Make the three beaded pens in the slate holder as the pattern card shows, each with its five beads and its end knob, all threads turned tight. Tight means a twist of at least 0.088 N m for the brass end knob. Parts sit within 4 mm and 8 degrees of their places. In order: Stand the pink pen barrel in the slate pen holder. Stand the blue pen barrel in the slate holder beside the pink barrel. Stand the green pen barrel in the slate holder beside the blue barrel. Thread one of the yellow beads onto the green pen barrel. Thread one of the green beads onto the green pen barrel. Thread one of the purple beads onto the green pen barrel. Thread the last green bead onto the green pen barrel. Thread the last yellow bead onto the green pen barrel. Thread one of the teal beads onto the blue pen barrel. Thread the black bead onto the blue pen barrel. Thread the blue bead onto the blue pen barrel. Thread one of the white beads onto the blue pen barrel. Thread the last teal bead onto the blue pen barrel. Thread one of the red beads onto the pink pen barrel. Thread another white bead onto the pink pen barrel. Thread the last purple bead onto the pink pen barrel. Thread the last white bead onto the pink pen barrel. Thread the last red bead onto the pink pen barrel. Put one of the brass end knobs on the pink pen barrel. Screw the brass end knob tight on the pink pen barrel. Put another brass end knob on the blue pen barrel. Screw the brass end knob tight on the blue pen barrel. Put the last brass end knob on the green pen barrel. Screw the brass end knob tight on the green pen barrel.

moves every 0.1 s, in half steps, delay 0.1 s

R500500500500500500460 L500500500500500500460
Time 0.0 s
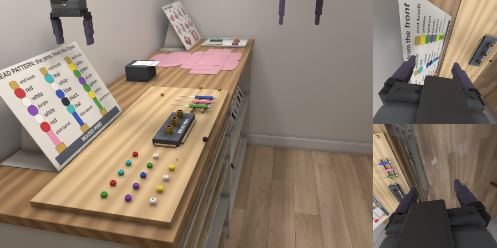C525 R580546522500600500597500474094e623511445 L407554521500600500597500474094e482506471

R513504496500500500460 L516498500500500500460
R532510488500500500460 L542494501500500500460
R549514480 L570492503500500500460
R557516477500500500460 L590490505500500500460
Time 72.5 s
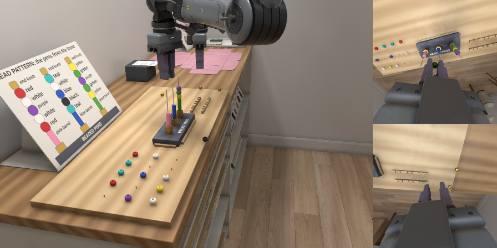C525 R506591572500600500500500600026e573500597 L481576499500600500564500576015e526525424

L529496570
L520496547
L511498526
L505500511
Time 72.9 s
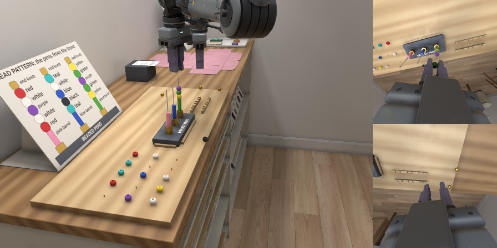C525 R506591572500600500500500600026e573500597 L486575510500600500564500576015e525524431

L501500504
hold
hold
L502514500
L502528500
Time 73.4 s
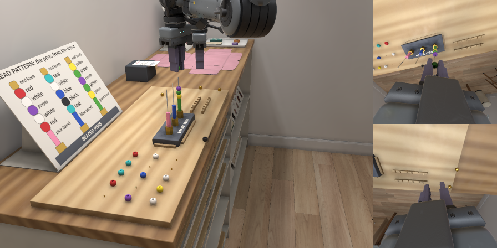C525 R506591572500600500500500600026e573500597 L486575510500600500564500576015e526524432

L500530500
L498528500
L500532500
L502536500
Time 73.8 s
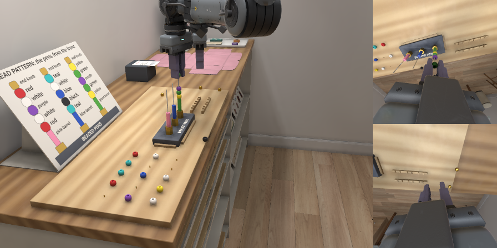C525 R506591572500600500500500600026e573500597 L486582510500600500564500576015e529524434

L500530500
L498520500
L500510500
hold
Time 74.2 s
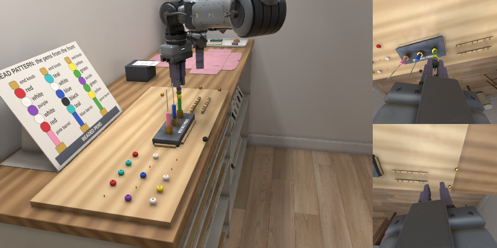C525 R506591572500600500500500600026e573500597 L486588510500600500564500576015e531524435

hold
L500500500500500500512
hold
hold
hold
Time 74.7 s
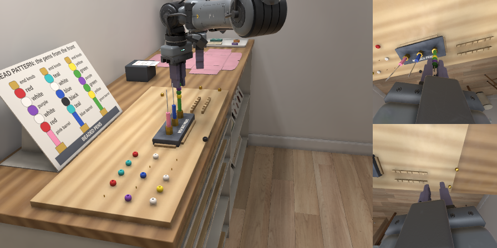C525 R506591572500600500500500600026e573500598 L486588511500600500565500576017e531524435

hold
hold
L500494500
L500472500
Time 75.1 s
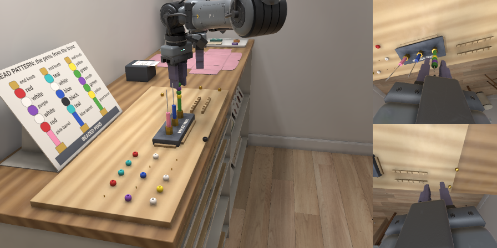C525 R506591572500600500500500600026e573500598 L486588511500600500564500576027e531524435

L499450492
L495448463
L493460431e484506437
L492478408
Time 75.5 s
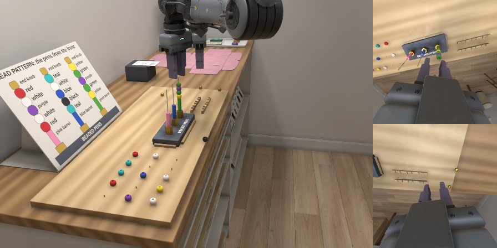C525 R506591572500600500500500600026e573500598 L485577503500600500564500576027e527525426

L489494400
L489504396
L489508396
L489516398
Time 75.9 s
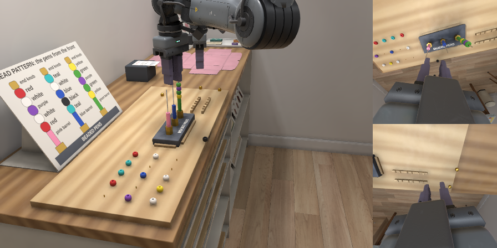C525 R506591572500600500500500600026e573500597 L483577480500600501565500576027e533525409

L491526400
L490538406
L490546408
L491548412
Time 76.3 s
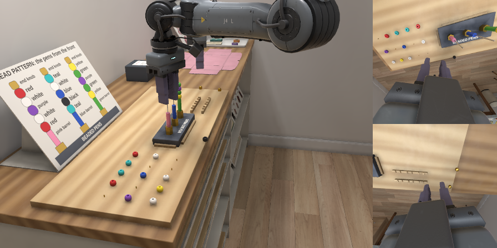C525 R506591572500600500500500600026e573500597 L480585458500600501565499576027e549524404

L491550410
L489552410
L489552410
L489550410
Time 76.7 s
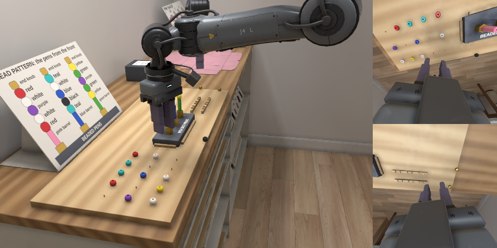C525 R506591572500600500500500600026e573500597 L478596438500600500565499576027e561523414

L491550414
L492546422
L492538434
L494524455
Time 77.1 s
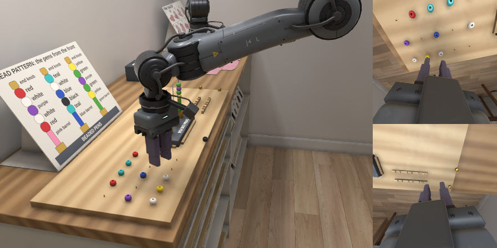C525 R506591572500600500500500600026e573500597 L476606420500600500565499576027e561522423

L497514475
L499508490
hold
hold
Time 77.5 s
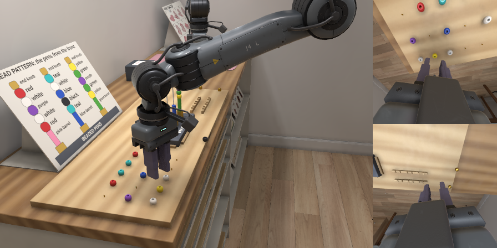C525 R506591572500600500500500600026e573500597 L476608417500600500565500576027e560523424

L500516500
L500534500
L500544502e480504516
L498546502
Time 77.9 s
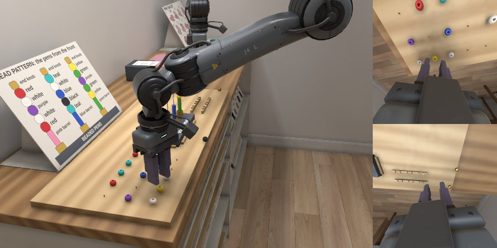C525 R506591572500600500500500600026e573500597 L475615417500600500565500576027e557523425

L500538502
L500524500
hold
L500502500
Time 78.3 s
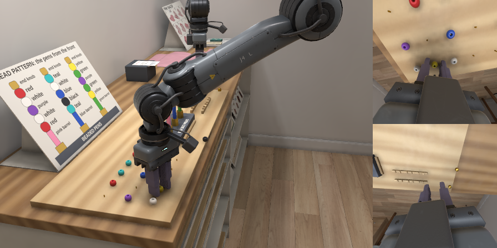C525 R506591572500600500500500600026e573500597 L475620417500600500564500576027e555524426

L500500500500500500485
hold
hold
hold
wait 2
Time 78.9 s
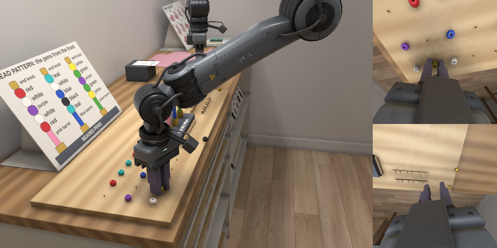C525 R506591572500600500500500600026e573500597 L475620417500600500564500576015e555524426

hold
hold
L499476504500500500496
L500450512
L505442541
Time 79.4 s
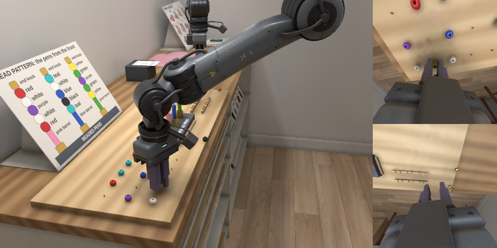C525 R506591572500600500500500600026e573500597 L475615418500600500564500576015e557523426

L507440567
L509440584
L509444586
L509444588500500500500
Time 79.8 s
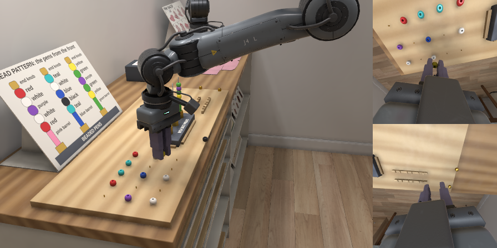C525 R506591572500600500500500600026e573500597 L477602435500600500564500576015e561523418

L509442588
L509444586
L509444586
L509444588
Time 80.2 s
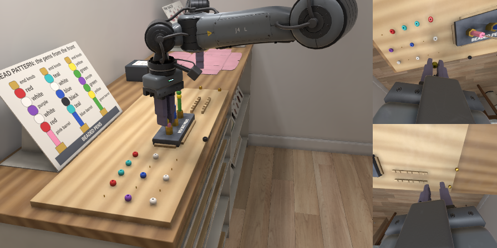C525 R506591572500600500500500600026e573500597 L480589455499600500564501576015e551524406

L509446588
L510452592
L510460596
L509472600e435502548
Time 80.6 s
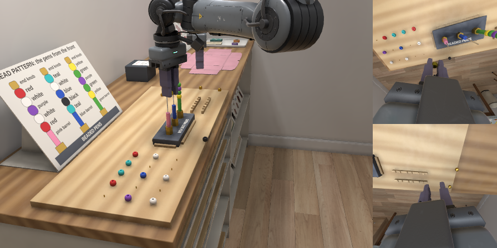C525 R506591572500600500500500600026e573500597 L482578475499600499564501576015e534525406

L509482602e447502566
L509490604
L511494602
L511494590
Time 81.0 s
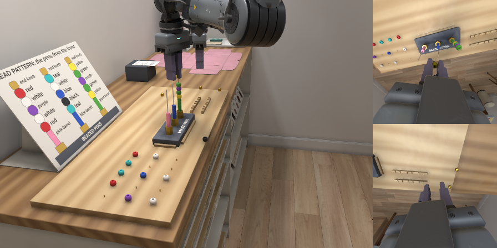C525 R506591572500600500500500600026e573500597 L485576498500600499564501576015e525525422

L508496576
L506498551
L502498529
L500500512
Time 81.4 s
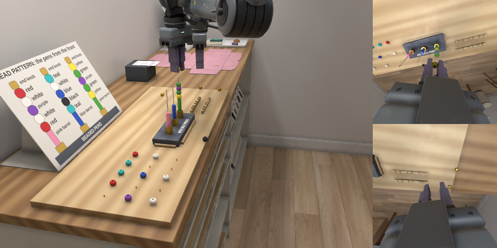C525 R506591572500600500500500600026e573500597 L486575510500600500564500577015e523523432

L501500506
hold
hold
hold
L500516498
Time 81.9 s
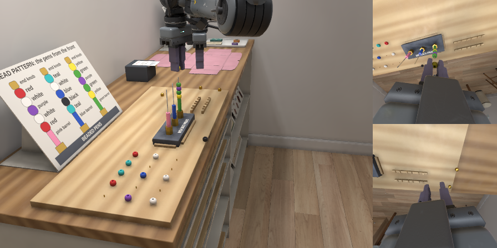C525 R506591572500600500500500600026e573500597 L486575511500600500564500576015e523523433

L500532498
L500534500
L498528500
L500524500
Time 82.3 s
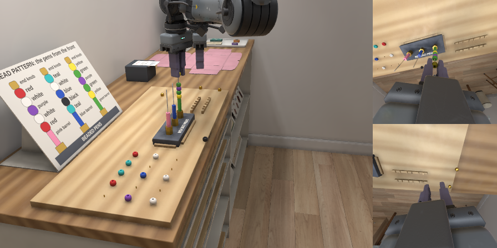C525 R506591572500600500500500600026e573500597 L486581510500600500564500576015e528523434

L502522500
L500514500
hold
hold
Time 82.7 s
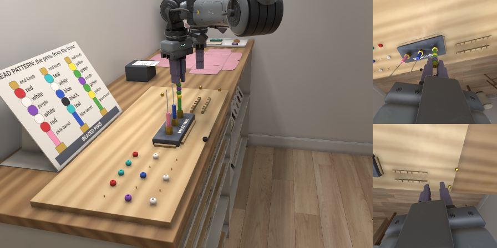C525 R506591572500600500500500600026e573500597 L486585510500600500564500576015e529523435

hold
hold
L500500500500500500512
hold
hold
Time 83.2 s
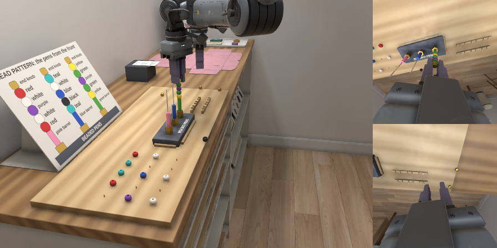C525 R506591572500600500500500600026e573500597 L486585510500600500564500576015e529524435

hold
hold
hold
L500494500
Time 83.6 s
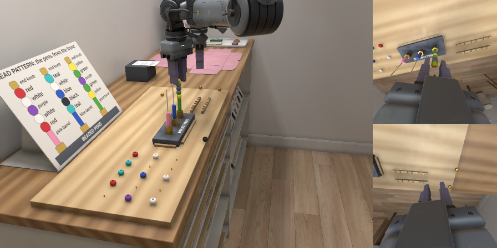C525 R506591572500600500500500600026e573500598 L486585510500600500564500576027e529524435

L497474496
L490454485
L476460453
L462478422
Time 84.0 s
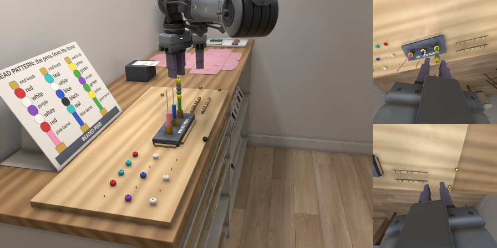C525 R506591572500600500500500600026e573500598 L484577506499600500564500576027e525524429

L453494407
L451500407
L451506409
L453516409
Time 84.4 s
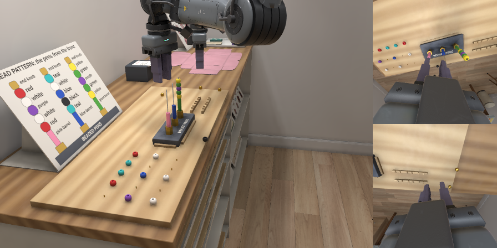C525 R506591572500600500500500600026e573500598 L473577485500600500565500576027e528525418

L455530414
L456546418
L461560426
L464568431
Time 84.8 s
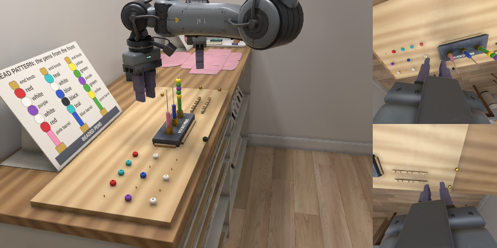C525 R506591572500600500500500600026e573500598 L463587467500600500564500576027e535526418

L464572433
L466572435e503498539
L469564444
L474554454
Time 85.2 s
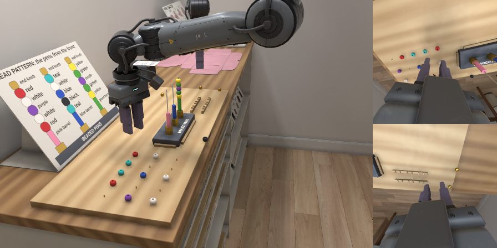C525 R506591572500600500500500600026e573500598 L455602452500600500564500576027e537526425

L482538465
L490522481
L495508493
L496502499
